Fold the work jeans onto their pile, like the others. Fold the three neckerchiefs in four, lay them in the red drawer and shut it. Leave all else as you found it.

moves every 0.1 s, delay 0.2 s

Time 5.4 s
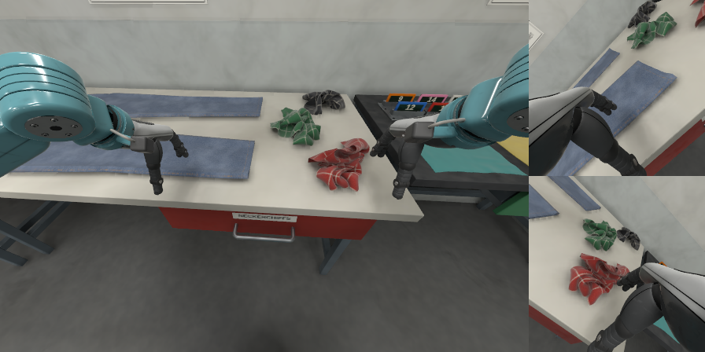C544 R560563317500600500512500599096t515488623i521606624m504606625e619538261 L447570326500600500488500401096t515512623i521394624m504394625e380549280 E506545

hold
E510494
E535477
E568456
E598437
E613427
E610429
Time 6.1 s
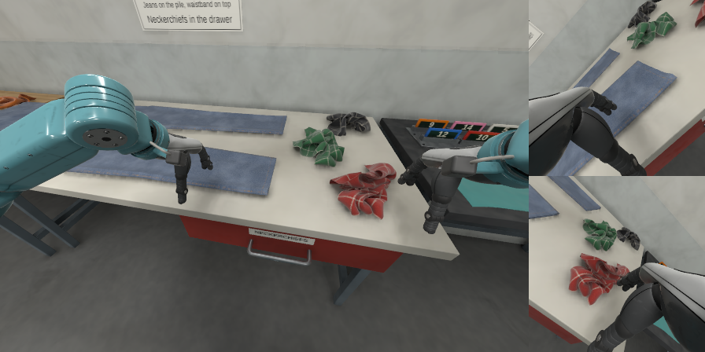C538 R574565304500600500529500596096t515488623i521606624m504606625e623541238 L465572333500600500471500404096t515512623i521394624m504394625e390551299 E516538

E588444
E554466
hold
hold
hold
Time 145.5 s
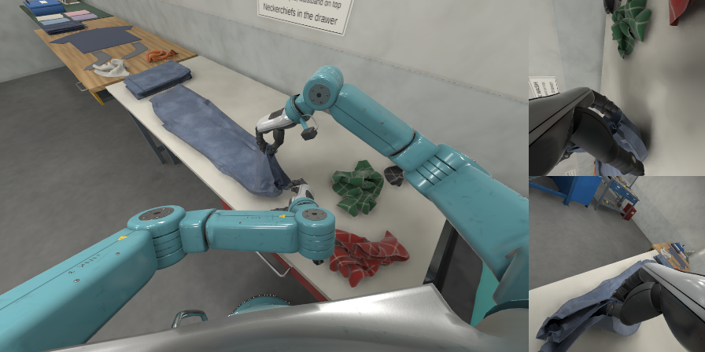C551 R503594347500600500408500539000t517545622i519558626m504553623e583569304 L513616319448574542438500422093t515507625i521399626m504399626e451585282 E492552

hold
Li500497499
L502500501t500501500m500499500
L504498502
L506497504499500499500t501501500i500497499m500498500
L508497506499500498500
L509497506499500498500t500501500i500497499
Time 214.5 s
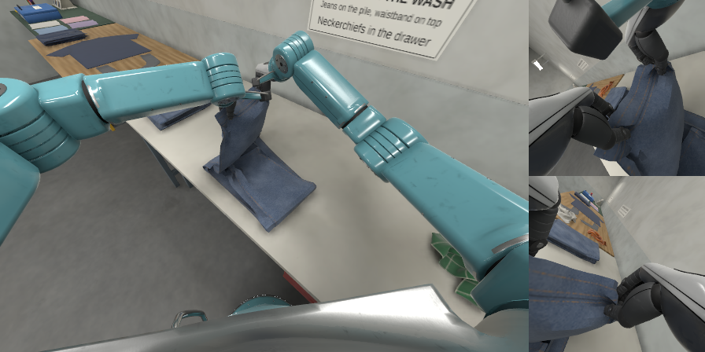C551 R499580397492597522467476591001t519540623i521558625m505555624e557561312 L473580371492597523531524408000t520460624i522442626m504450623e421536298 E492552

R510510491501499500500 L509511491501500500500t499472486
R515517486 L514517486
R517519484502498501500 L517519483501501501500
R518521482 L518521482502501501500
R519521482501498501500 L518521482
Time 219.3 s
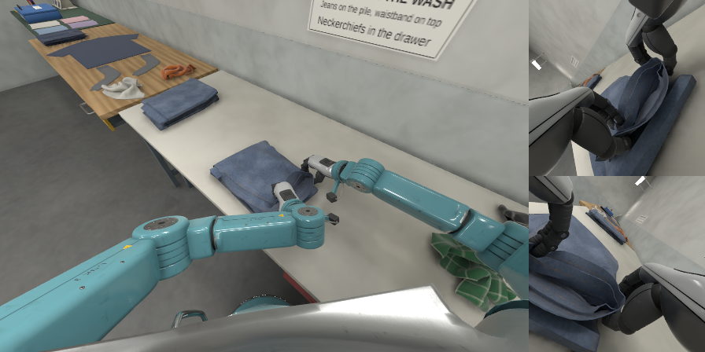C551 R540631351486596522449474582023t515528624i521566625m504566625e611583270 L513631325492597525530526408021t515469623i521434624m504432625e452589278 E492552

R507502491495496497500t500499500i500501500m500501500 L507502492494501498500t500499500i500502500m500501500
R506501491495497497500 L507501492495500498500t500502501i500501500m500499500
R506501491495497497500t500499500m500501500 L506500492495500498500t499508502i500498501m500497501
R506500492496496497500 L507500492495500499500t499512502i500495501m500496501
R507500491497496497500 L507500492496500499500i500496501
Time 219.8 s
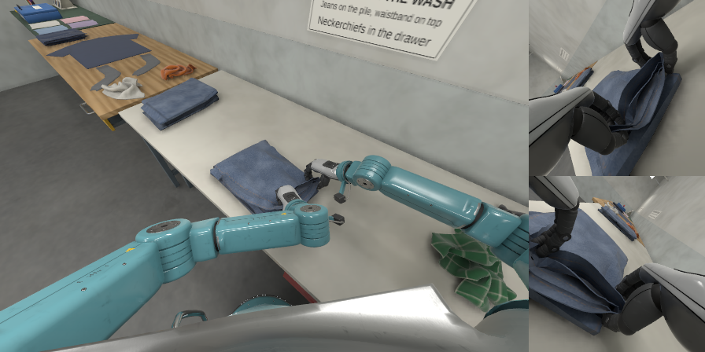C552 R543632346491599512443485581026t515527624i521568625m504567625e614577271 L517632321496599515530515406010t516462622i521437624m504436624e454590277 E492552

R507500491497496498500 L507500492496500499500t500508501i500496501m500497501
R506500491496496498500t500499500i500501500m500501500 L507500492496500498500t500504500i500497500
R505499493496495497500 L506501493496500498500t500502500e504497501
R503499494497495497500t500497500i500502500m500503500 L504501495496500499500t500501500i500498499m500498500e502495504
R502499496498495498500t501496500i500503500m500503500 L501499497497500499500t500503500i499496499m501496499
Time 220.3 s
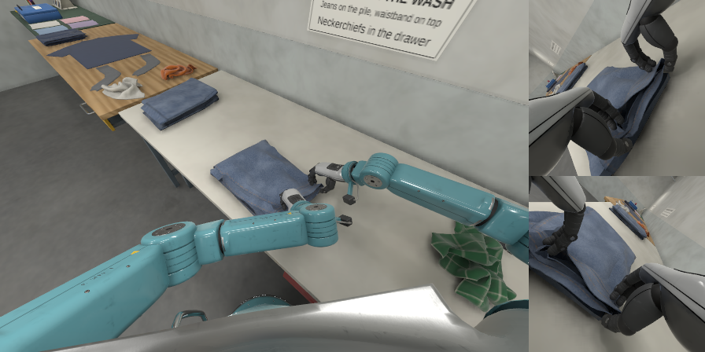C551 R547632341495600506437492577027t515526624i521568625m504568625e617574271 L520632317498600508530508405028t515475624i521431626m504431626e457590276 E492552

R500497497498495499500t501497500 L500497498498500499500i499496500
R499494498499495499500t500494500i500506500m500505500 L499494499498500500500t500506500i499492500m501493499
R499491498499494499500t500498500i500502500m500502500 L498491500t500504500m500496499e498493508
R499488498499494499500t500493500i500507500m500507500 L498487499499500499500t500508500i500490500m500492500e496488512
R499485498499494499500t500498500i500502500m500502500 L498485499499500499500t500504500i500494500m500495500e495486513
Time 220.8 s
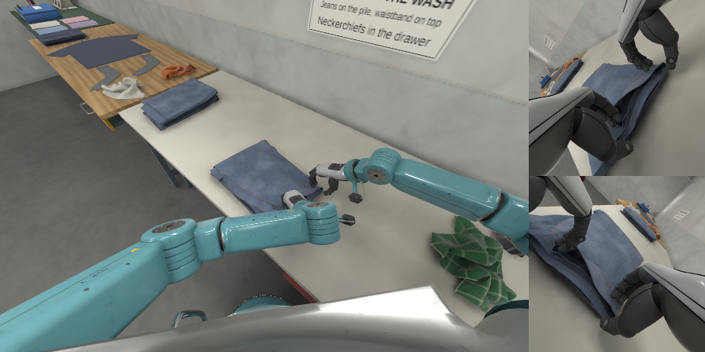C551 R547631339498600502430497571036t515521624i521572625m504572625e617571272 L521631315499600502530503405037t515478624i521426625m504425625e457589277 E492552

R499484498499495499500t500493500i500507500m500507500 L498484498t501507500i500491500m500491500e497485513
R499485499499495499500t500498500i500501500m500502500 L498485498499500500500t501504500i500495500m500495500e497485513
R499488499499496500500t500493500i500506500m500506500 L498487499t500506500i501493500m500493500e498487510
R498491499499497500500i500505500m500505500 L498491499499500500500t500504500m500496500e498490507
R499494499 L499495499499500500500i500499500m500501500
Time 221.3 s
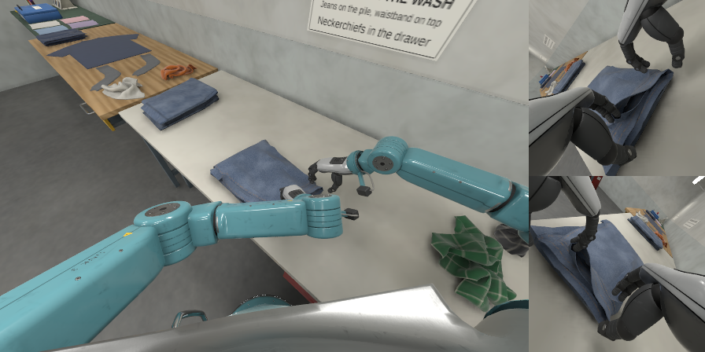C551 R547624338500600500423499564050t515515624i521579625m504579625e618568274 L520623314500600501530501405058t515487624i521414625m504414625e455582284 E492552

Li500504500m500504500
Li500505500
hold
Li500502500
hold
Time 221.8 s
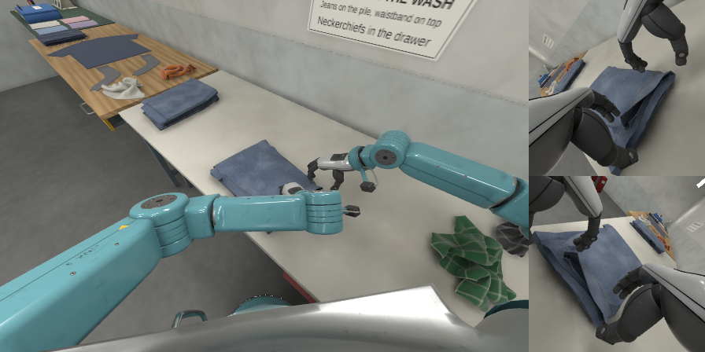C551 R546621338500600500421500562059t515510624i521584625m504584625e618567275 L519621313500600500530500405061t515491624i521414625m504415625e454580286 E492552

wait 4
R497501502501499501500t500498500i500502500m500501500 L499500504501499501500t500501500i500499500m500499500
R495502505502497502500m500502500 L497501508502498501500t500503500i500497500m500498500
R493503506502495503500t500496500i500503500m500503500 L495503511504497501500m500497500
R492504507503493504500t500498500 L494504512505497501500
R492505506503493504500t500496500i500504500m500504500 L495505510505496502500t500504500i500497500m500497500
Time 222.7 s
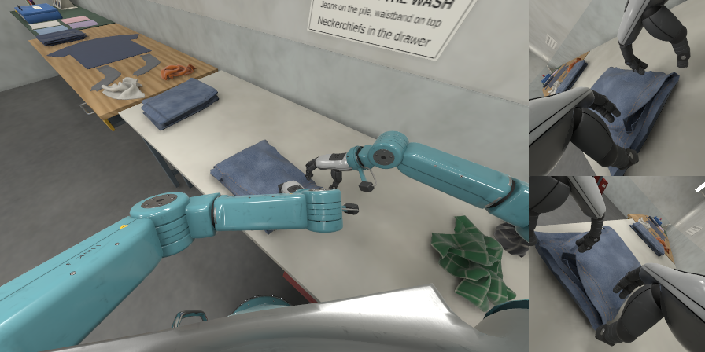C551 R545622339498600501420497559062t515508624i521586625m504585625e618568275 L519621316499600502532502405063t515492624i521414625m504414625e454579286 E492552

R495507504503494504500i500503500 L497506508505496502500t500502500i500498500
R498507502503495503500 L499507504504498502500t500503500i500498500m500498500
R500508501502497502500 L499508501503499501500
R500510500501498502500 L499509500
R500511500501499502500 L500511500501500501500
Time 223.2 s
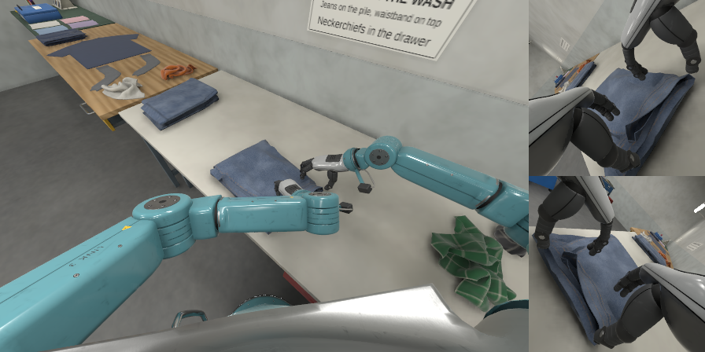C551 R542625341491599506414489550071t515504624i521590625m504590625e616571276 L517625320496599511537511408071t515496624i521411625m504410625e455580285 E492552

R500512500501499502500 L500513500501500501500
R500513500e499502500 L500514500502500500500
R500514499501499501500 L500514500502500500500e501510493
R501513500501499501500 L500513500e502511491
R501511500500499501500 L500511499501500501500e502510492
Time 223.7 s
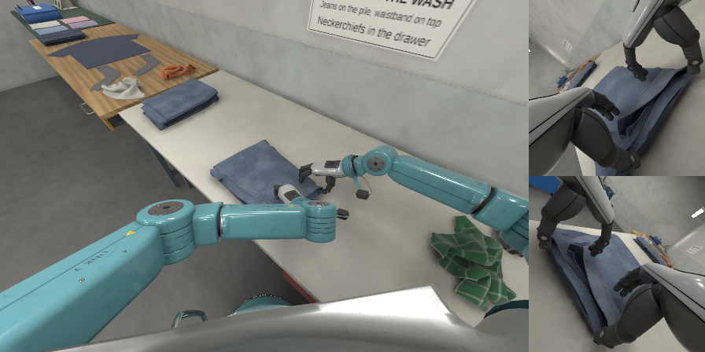C551 R542632341488599507413486548071t515504624i521590625m504590625e615572275 L517631320495599513537514408071t515497624i521410625m504410625e456583283 E492552

R500508500500499501500 L500508499e501508493
R500505500 L500505500
hold
hold
hold
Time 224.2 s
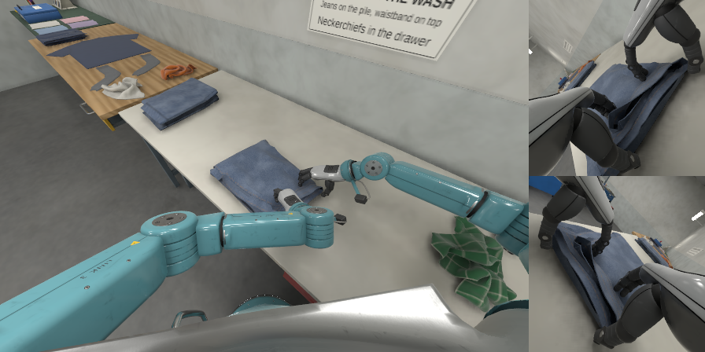C551 R542635341486599507413484547071t515504624i521590625m504590625e614574275 L517635320494599514537515408071t515497624i521410625m504410625e456586280 E492552

R498502500i500501500 L500502500
R496503499 L500504500
R495504498 L499505500
R496504498 L499504501
Li500499500
R499501499 Lm500500501
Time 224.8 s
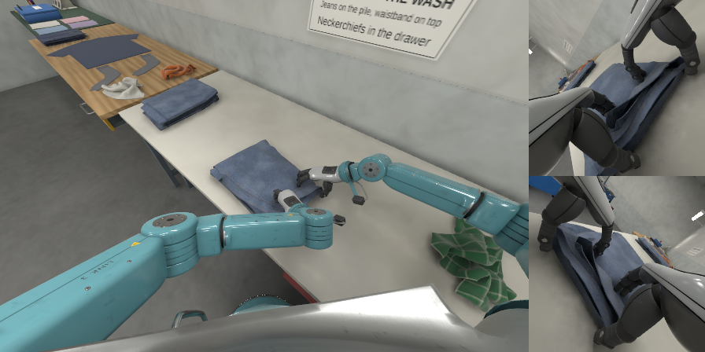C551 R541636341486599507413484547071t515504624i521590625m504590625e614575275 L516636320494599514537516408071t515497624i521410625m504410625e456587279 E492552

Ri500501500
Li499499501m500499501
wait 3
R500501500
R500502500 L499502500i500500499
R499503500
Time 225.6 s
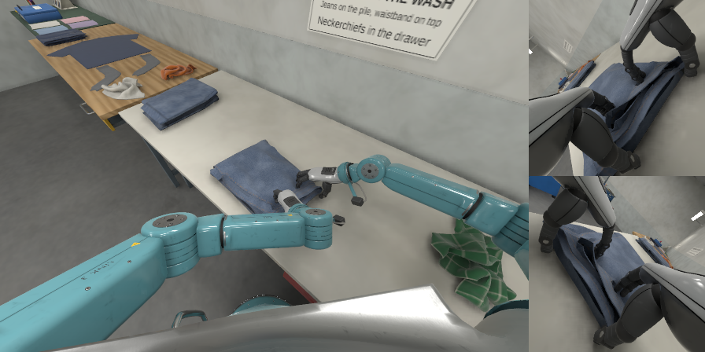C551 R540637341486599507413484547071t515504624i521590625m504590625e614575275 L516637320494599514537516408072t515497624i521409626m504410626e456587279 E492552

Ri501500500 Lm500499499
L500502501
R500502500 L500503501i501501500
hold
hold
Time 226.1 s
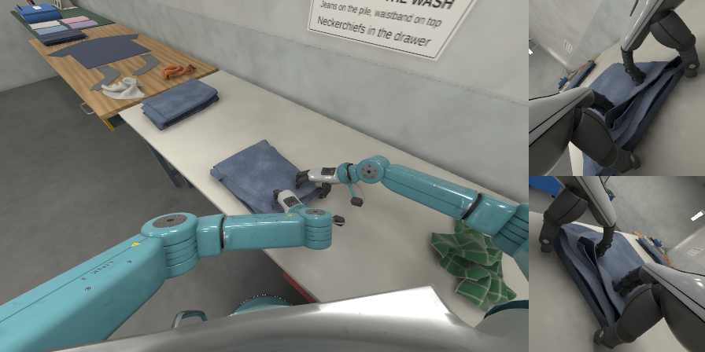C551 R540637341486599508413484547071t515504624i521590625m504590625e613575275 L516637321494599515537516408072t515497624i521409625m504410625e456587279 E492552

hold
R499502501t501502500i500499500m500499500 Lt500497500i500503500m500501500
R498502501t501509500i500494500m500497500 L499502501t500491500i500507500m500503500
R498503501t501518499i500489500m500494499 L499502502t500495500i500505500m500505501
R498502502t501528497i500482499m500490499 L498502503t500492500i500508500
R498502501t502529494i500478497m500487498 L499502502t500499500i500503501m500502501
R498503501t501519496m500488499 L499502502t500498500i500503500
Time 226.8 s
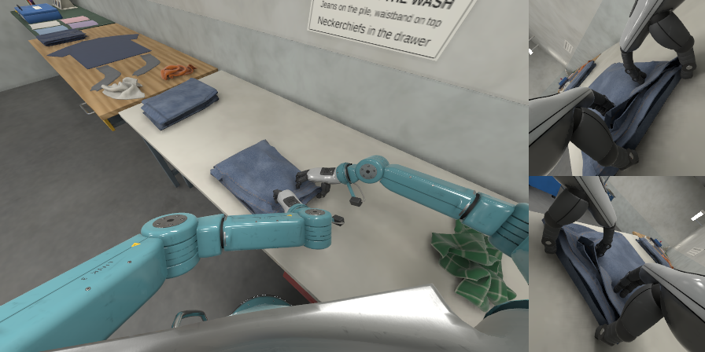C551 R539638341486599508413484547054t516516624i521584625m504585625e613576276 L516637321494599515537516408062t515491624i521413625m504413625e456587279 E492552

R498503501t500507498i500490498 L499502502t501487499i499510500m500505500
R499503501t499492502i500499500m500500501 L498503503t502475496i499518498m500509499
R499503501t499483504i500504502m500504502 L499503503t502470493i499522497m500511498
R499503501t499482504i501506502m500505502 L499502502t502476493i500520496m500512498
R498502501t499489502i501504501m500501501 L499503501t501486496i500516497m500511499
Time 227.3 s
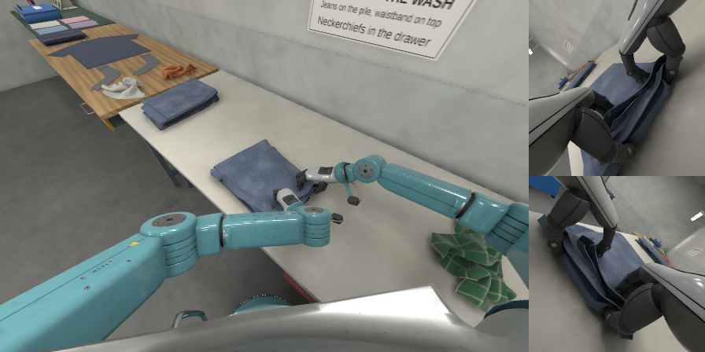C551 R538638342486599508413484547023t516534621i521571624m504573624e612577276 L516637322494599515537516409043t516478624i521421625m504419625e456587280 E492552

R498502501t499496500i501504501 L499503501t500497500i500511498m500508500
R497503502t500503500i500501501 L500503501t499501501i500508499m500505500
R497503502t500509499i500498500m500498499 L500503501t499502502i500506500m500505500
R497502502t501518497i500493499m500496499 L499503501
R497502502t502526493i500488497m500492498 L499503501
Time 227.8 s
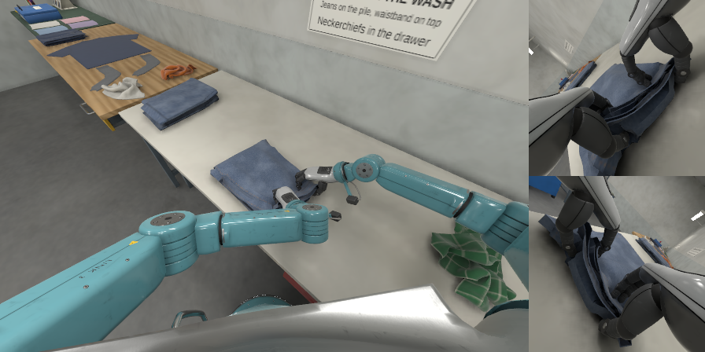C551 R537638343486599508413484547038t515519624i521570625m504575625e611577277 L515637324494599515537516409021t516466622i521431624m504428624e456586280 E492552

R497503502t503527491i499485496m501491498 L499503502t500490497i500510498m500507499
Rt502521493i499486496m501491498 L499503502t501487496i500511497m500507498
R499503501i499486496m500493499 L499503502t502479492i500516495m500510497
R499503502t501514495i500486496 L499503502t502478492i500517495
R498504502t501516493i500484495m500494498 L499503502m500508498
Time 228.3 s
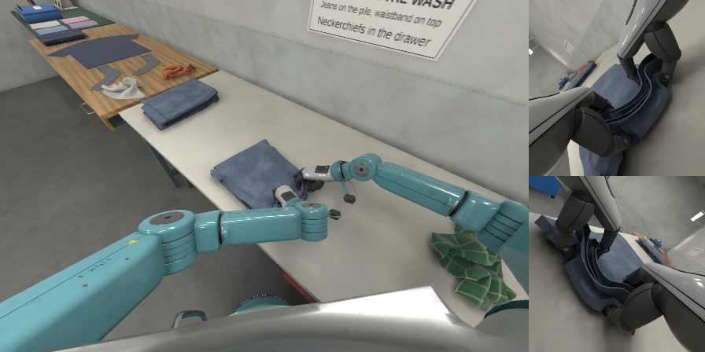C551 R536638343486599507413484547008t517541620i520563623m505566623e610577278 L515636325494599515537516409018t516466622i521434625m504432625e455586280 E492552

R498504502i500484495m500494498 L499503502t501481492i499517494m500507498
R498503502t502517493m500493499 L499503503t501480492i499518494m500508498
R498503502t502518492i500484494m500494498 L499503503
R498503502m500494498 L498503503i499518494
R497503502t501519492i499483494m500493498 L498503503t501479491i499518494m500508498
